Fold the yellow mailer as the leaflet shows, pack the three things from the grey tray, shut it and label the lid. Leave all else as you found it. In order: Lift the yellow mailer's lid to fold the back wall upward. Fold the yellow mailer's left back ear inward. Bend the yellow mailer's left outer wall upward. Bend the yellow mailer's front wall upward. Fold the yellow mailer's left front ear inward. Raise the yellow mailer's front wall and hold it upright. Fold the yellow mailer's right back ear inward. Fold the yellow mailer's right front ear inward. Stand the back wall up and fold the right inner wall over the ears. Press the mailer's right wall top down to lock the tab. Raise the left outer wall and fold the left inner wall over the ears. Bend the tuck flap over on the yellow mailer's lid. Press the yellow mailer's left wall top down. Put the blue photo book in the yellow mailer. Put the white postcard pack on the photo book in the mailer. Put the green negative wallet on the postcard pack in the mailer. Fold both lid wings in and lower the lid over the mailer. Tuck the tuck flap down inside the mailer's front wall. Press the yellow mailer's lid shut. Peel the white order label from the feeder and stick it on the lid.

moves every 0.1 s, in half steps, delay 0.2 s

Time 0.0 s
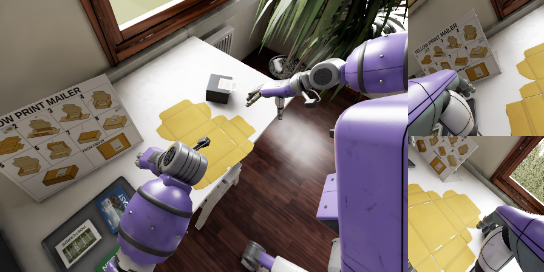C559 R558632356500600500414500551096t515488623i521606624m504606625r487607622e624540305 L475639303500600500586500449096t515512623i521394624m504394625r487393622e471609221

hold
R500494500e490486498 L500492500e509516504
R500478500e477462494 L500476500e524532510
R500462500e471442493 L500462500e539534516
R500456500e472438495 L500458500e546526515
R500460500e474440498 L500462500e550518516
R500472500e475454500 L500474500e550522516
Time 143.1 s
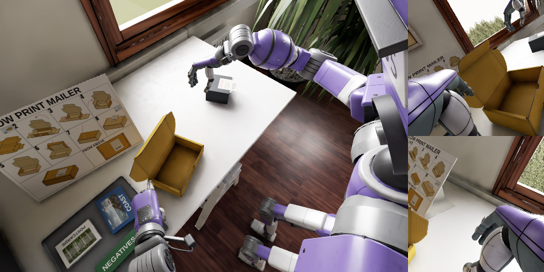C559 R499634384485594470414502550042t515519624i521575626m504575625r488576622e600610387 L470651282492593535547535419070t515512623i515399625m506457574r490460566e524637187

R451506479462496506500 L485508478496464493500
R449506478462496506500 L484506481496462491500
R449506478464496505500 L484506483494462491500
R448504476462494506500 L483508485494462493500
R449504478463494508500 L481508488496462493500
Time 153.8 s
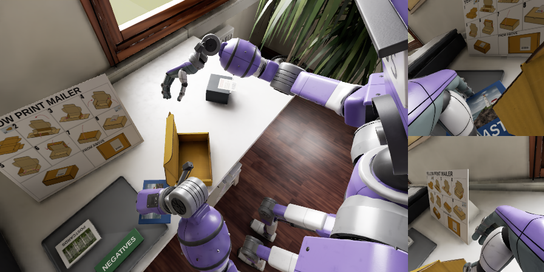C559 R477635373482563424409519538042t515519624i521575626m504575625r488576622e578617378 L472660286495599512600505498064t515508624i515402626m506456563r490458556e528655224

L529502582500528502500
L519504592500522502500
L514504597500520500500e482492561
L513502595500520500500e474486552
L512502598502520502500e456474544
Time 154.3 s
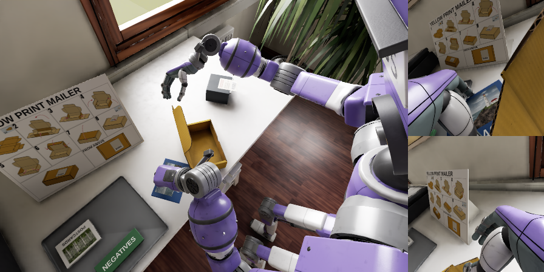C559 R477635373482563424409519538042t515519624i521575626m504575625r488576622e578617378 L480661307497599511596506473064t515508624i515402626m506456563r490458556e526655235

L511502582502516502500e451470528
L505500542500510500500e470480512
Le488494502
L500500500502500500500
L500500498t500475503i501517503m500499499r500499500
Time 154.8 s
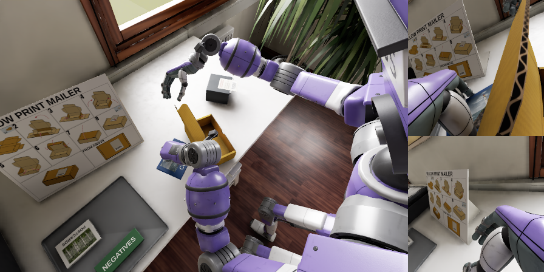C559 R477635373482563424409519538042t515519624i521575626m504575625r488576622e578617378 L482661323497599511592507461064t515508624i515402626m506456563r490458556e518650242

R512500508504496501500t500504500i500495500m500496500r500495500 L498498488
R538504527513486503500t500505500m500495500 L495496464
R561506540522478506500i500496500e541490522 L490494443
R572508544524474509500t500505499i500497499 L488494433
R568510535524474509500t500499500i500499500 L489494435
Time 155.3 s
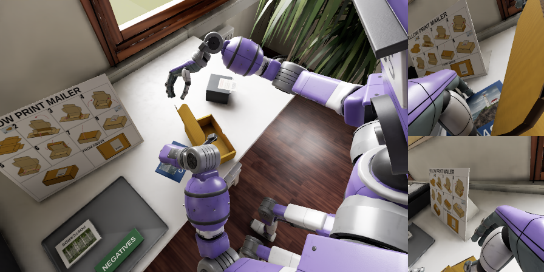C559 R484636378487569429406514531033t515523624i521571626m504571625r488571622e583616380 L481661317497599512592507462064t515507624i516402626m506455562r490457556e518651236

R561514520524474509500t500501500i500498500m500499500 L489496435
R551518502524474509500t500506499i500495499m500498499 L489494435
R544524485524474507500t500500501i500501500m499500500 L488494433
R540526475526474507500i500502500m500501500 L488494433e501488434
R537528470526474509500t500497501 L489494435e501484434
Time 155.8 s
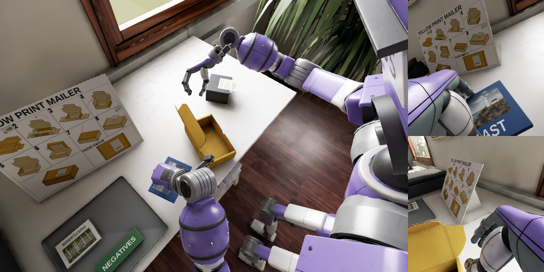C559 R500641382495583444401501510026t515527624i521567625m504569625r488571622e595617384 L478659299497599512592507462064t515507624i516402626m506455562r490457556e519650220

R536530468524474509500t500499500 L489494435
R538530466524474509500 L488496433
R536528468524476507500 L489494437
R536530468524474507500 L489494435
R536530468524474507500 L491496445t502475503i500517503
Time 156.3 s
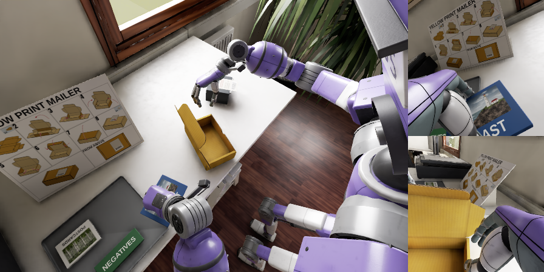C559 R510649374499594465401493486031t515524625i521570625m504570625r488571622e605620384 L475658282497599512592507462064t515507624i516402626m506455562r490457556e521646203

R538530468524474509500 L496496470
R538528468522474510500 L498498492
R536530468522476508500
R534536468524476507500
R529544474520480506500
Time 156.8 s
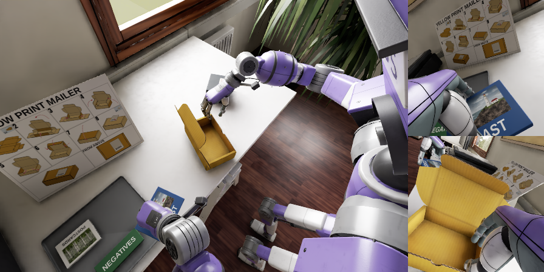C559 R520657366497599486408491461031t515524625i521570625m504570625r488571622e616620383 L474657275497599512592507462064t515507624i516401626m506455562r490457556e523643196

R525554481515484505500
R512556489e513508493
R504554497
R500552500500500500500
R502546500
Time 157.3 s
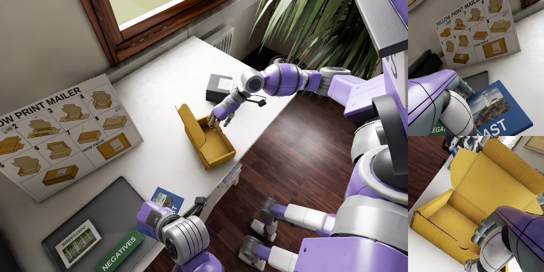C559 R524670363494600497413493451031t515524625i521570625m504570625r488571622e620622382 L474657275497599512592507462064t516507624i516401626m506455562r490457556e523643196

R500526500
hold
hold
R500498500
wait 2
R500498500
